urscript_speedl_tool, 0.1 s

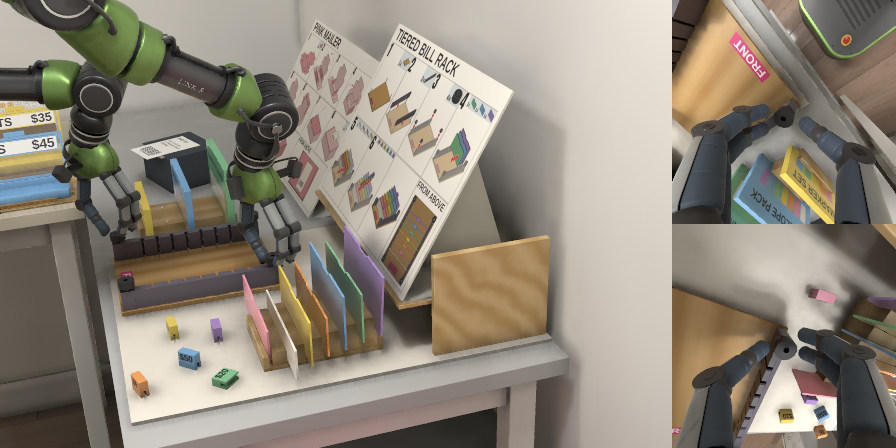R -127 629 1303, 16 97 -16, 69 -23 -69, 31, tips 0 -25 145, 12 23 146, -12 23 146. L -389 616 1410, 20 97 -11, -85 22 48, 32, tips 0 25 146, 12 -24 146, -12 -24 146. Base. Camera 691, -2 41 91, 100 5 0

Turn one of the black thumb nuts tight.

speedl(in_tool([0.000, 0.000, 0.000, 0.00, 0.00, 0.00]), a=5) # right
rq_move(192) # right
set_thumb([0.000, 0.000, 0.000]) # right
set_index([0.000, 0.000, 0.000]) # right
set_middle([0.000, 0.000, 0.000]) # right
speedl(in_tool([0.002, 0.007, 0.034, 0.00, 0.00, 0.00]), a=5) # left
rq_move(191) # left
set_thumb([0.000, 0.000, 0.000]) # left
set_index([0.000, 0.000, 0.000]) # left
set_middle([0.000, 0.000, 0.000]) # left
set_base([0.000, 0.000, 0.00])
